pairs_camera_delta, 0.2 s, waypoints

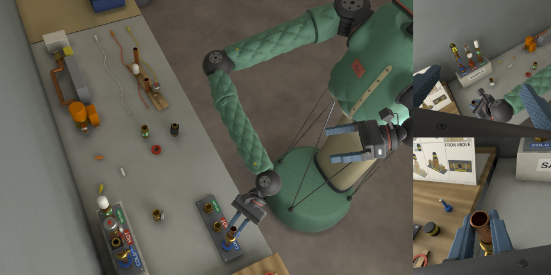R 89 322 1328, -57 81 11, -76 -58 29, 21. L 332 18 1021, -95 15 29, 15 -58 80, 110. Base. Camera 1523, 6 -51 -86

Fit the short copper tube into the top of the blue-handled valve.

R: position x=+0 y=+13 z=+24 rotation rx=+0.1 ry=+0.2 rz=+0.6 grip=-20 | L: position x=+0 y=-1 z=+0 rotation rx=-0.1 ry=+0.0 rz=+0.0 | base forward=+0 left=+0 turn_left=+0.0
